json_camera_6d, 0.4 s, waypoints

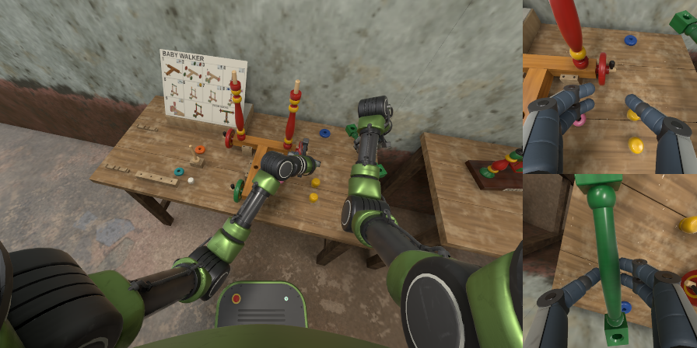R 422 -103 872, 0 52 85, -97 21 -12, 19, tips 0 -18 145, 12 18 147, -12 18 146. L 160 -59 813, 21 -23 95, 96 23 -15, 39, tips 0 29 146, 12 -28 147, -12 -28 147. Base. Head 0 57. Camera 841, 0 -54 -84
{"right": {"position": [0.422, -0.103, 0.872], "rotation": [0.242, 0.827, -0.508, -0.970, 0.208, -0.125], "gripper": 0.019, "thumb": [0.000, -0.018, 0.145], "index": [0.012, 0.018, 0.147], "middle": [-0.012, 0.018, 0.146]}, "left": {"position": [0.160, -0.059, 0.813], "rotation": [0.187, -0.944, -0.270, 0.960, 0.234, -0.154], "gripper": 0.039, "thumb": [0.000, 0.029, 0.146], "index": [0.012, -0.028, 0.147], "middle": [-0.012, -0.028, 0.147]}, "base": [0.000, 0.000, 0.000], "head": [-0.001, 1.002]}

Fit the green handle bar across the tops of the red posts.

{"right": {"position": [0.334, -0.200, 0.786], "rotation": [0.585, 0.698, -0.413, -0.811, 0.497, -0.309], "gripper": 0.004, "thumb": [0.000, -0.004, 0.139], "index": [0.012, 0.005, 0.142], "middle": [-0.012, 0.006, 0.142]}, "left": {"position": [0.204, 0.021, 0.825], "rotation": [0.273, -0.942, 0.196, 0.954, 0.238, -0.184], "gripper": 0.040, "thumb": [0.000, 0.030, 0.146], "index": [0.012, -0.028, 0.146], "middle": [-0.012, -0.027, 0.147]}, "base": [0.000, 0.000, 0.000], "head": [-0.001, 1.002]}
